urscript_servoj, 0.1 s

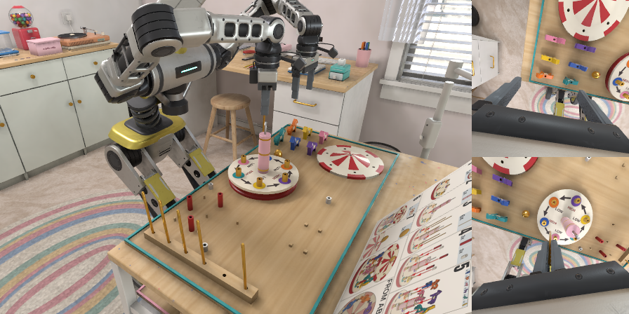R joints 124 15 -105 94 -57 84 41, 393 -10 205, -1 0 -100, 53 -85 0, 5. L joints -26 132 33 113 124 -76 40, 384 269 185, 0 0 -100, 0 -100 0, 110. Torso joints 221. Base. Camera 793 -739 527, -49 72 -50, 83 56 0
servoj([2.1647, 0.2613, -1.8240, 1.6457, -0.9979, 1.4633, 0.7192]) # right
rq_move(243) # right
servoj([-0.4589, 2.3008, 0.5711, 1.9669, 2.1684, -1.3272, 0.6933]) # left
rq_move(0) # left
set_torso([0.221])
set_base([0.000, 0.000, 0.0000])

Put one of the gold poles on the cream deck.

servoj([2.1103, 0.1962, -1.8315, 1.6219, -1.0426, 1.4133, 0.6944]) # right
rq_move(255) # right
set_base([0.000, 0.000, 0.0002])
